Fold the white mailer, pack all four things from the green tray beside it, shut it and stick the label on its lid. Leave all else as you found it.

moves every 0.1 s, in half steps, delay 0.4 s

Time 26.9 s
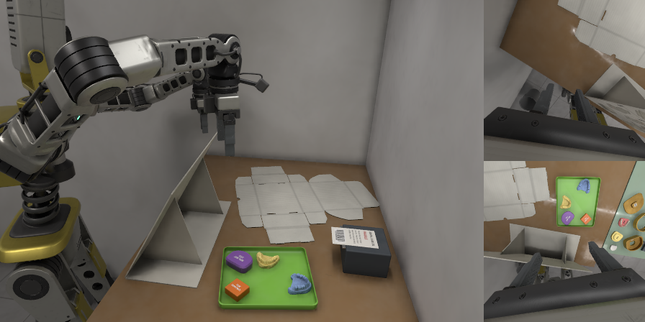C524 R489570440500600500523500403090e442516386 L463603564504600494517493402040e396576584

L505516464444542465500
L503516462444542465500
L501516462446542465500
L498516459446542465500
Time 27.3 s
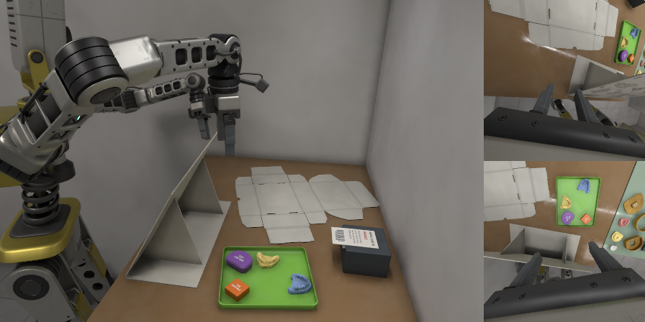C524 R489569440500600500523500403090e442516386 L465608555519585450480454414040e385580588

L496514455446542465500
L493514450446542465500
L491512441446542465500
L489512439449538468500
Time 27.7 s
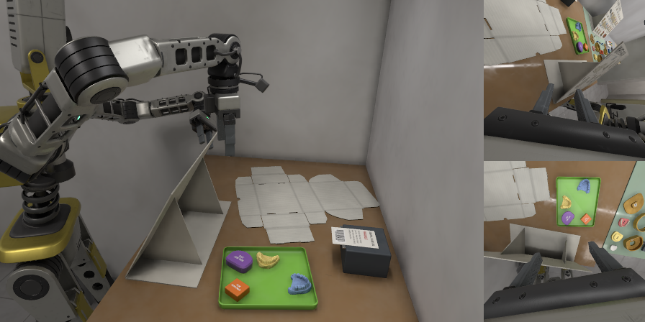C524 R489569440500600500523500403090e442516386 L465612548516551415443435450040e386591584

L493508460467524479500
hold
hold
hold
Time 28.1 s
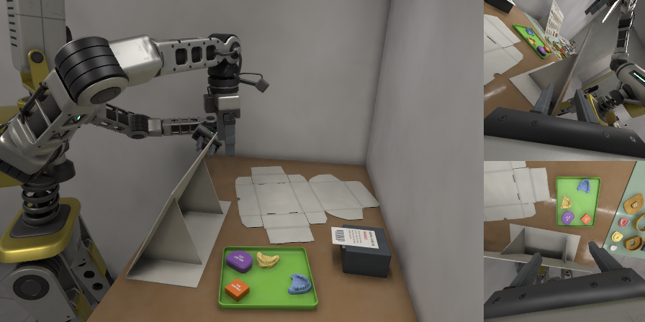C524 R489569440500600500523500403090e442516386 L464615537494510401418442499040e398601571

L499500465
L497498432500500500494e474524499
L491498419
L488498422500500500492
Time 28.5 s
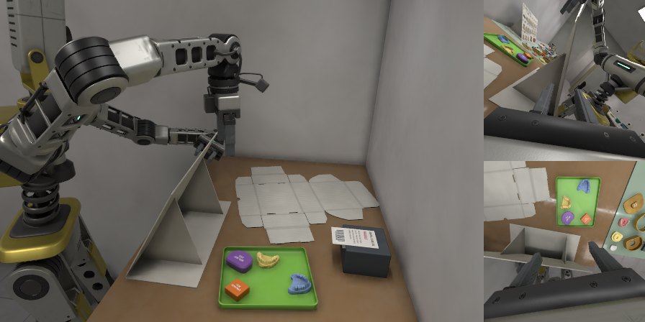C524 R489569440500600500523500403090e442516386 L463615532484496401414451516040e405603564

L491498439
L495498462
L497500481
hold
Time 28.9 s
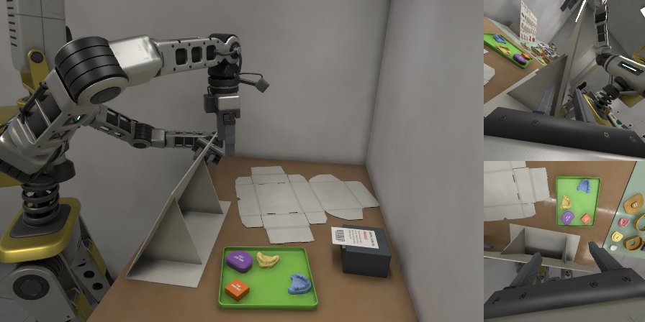C524 R489569440500600500523500403090e442516386 L462615520484497401414451516034e400607564

hold
L500500500500500500492
hold
hold
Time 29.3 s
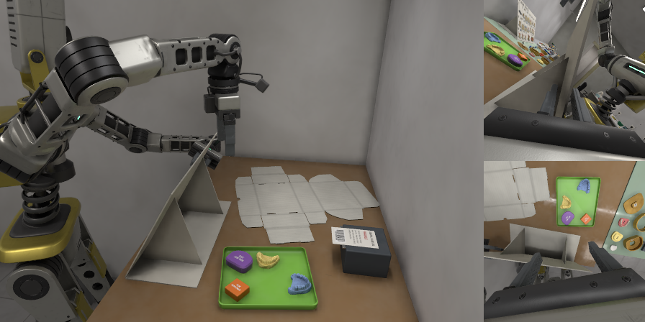C524 R489569440500600500523500403090e442516386 L461615511484497401414451516026e398611562

hold
L500500502500500500482
hold
hold
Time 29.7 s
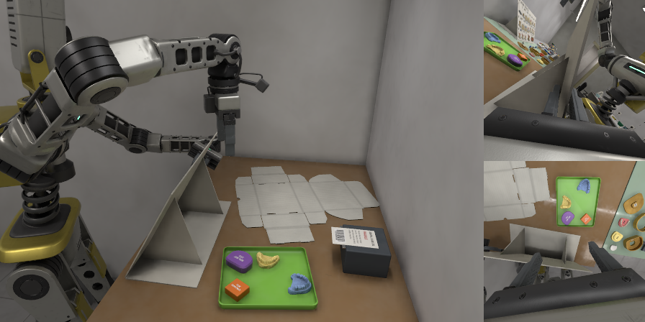C524 R489569440500600500523500403090e442516386 L461615510484497401414451516018e398611562

hold
L500500500500500498500
L500492500
L500484500
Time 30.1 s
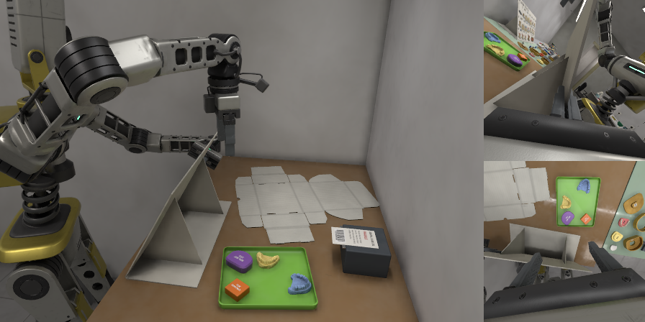C524 R489569440500600500523500403090e442516386 L461615511484497401415451516003e398611562

L500472500
L500470500
L500478500
hold
hold
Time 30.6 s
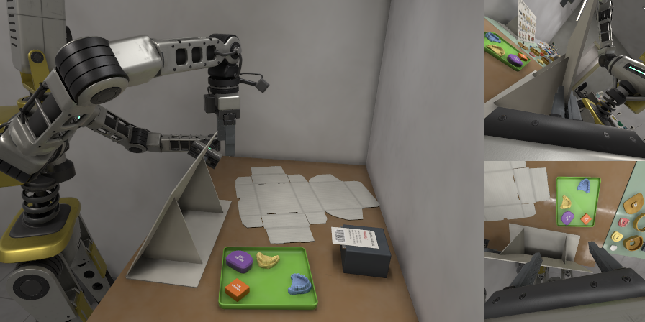C524 R489569440500600500523500403090e442516386 L461614511484498401414451515003e397611563

L500496500494500501500
hold
hold
L520484524496492501500
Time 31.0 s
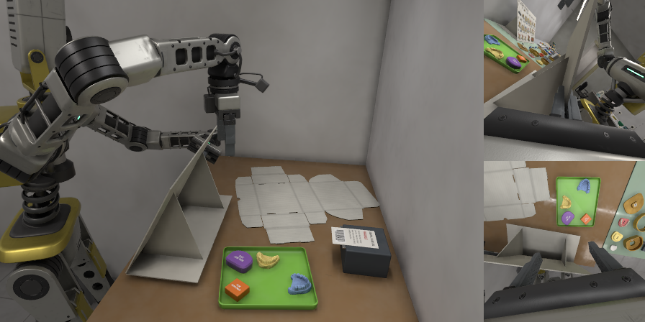C524 R489569440500600500523500403090e442516386 L461610511484499401414451515003e397610564

L541470551496484501500
L553470565498478500500
L556480568498474502500e517472516
L561490573496470501500
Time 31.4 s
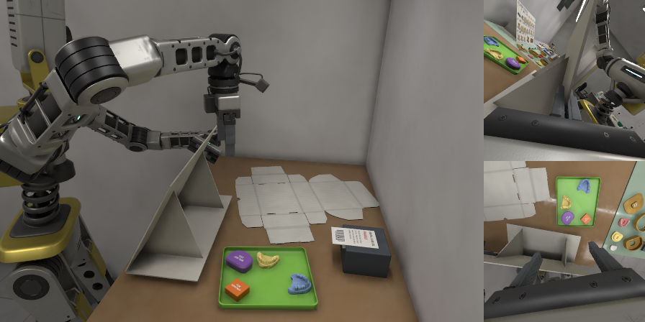C524 R489569440500600500523500403090e442516386 L461609511484497401414451515003e397610564

L565496577496468499500
L565498577496464499500
R503506505 L567498578498460500500
R518536534503492494500 L566498580498458502500
